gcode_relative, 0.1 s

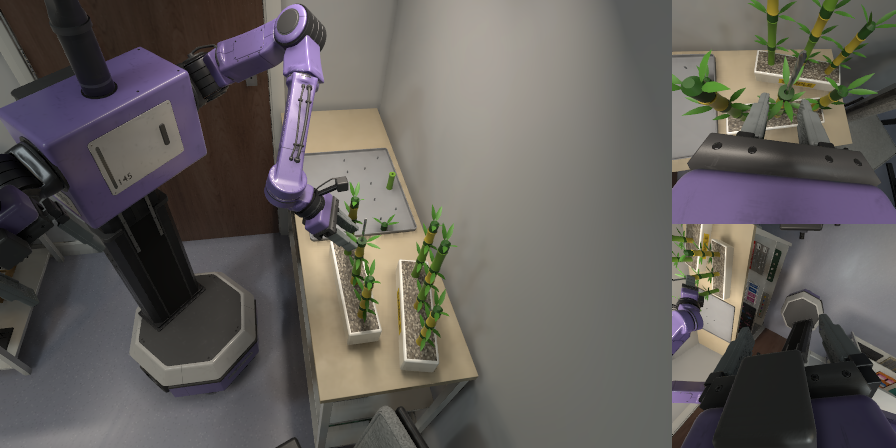R 402 -292 526, 14 26 -96, -17 -94 -28, 94. L 578 181 255, 61 36 -71, 51 -86 0, 41. Base. Camera 856 -340 1014, -33 54 -77, 81 59 6

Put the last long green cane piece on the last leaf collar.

T2 G91 G1 X-4.8 Y4.6 Z-0.1
